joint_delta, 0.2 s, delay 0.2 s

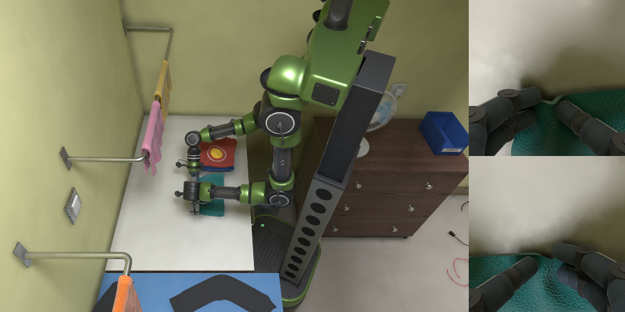R joints -34 24 51 42 -75 84, 467 126 799, 0 0 -100, 48 -88 0, 15, tips 0 -17 146, 12 15 147, -12 16 147. L joints 20 -14 96 40 -78 92, 381 255 800, 0 0 -100, 48 -88 0, 15, tips 0 17 146, 12 -14 147, -12 -17 147. Torso joints 736. Base. Camera -116 949 2075, 28 -62 -73, -88 -46 5

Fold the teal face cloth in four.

R494502494502506502485t500510499i500492500m500493500 L488502495500510507494t500498499i500508500m500501500 B500500500
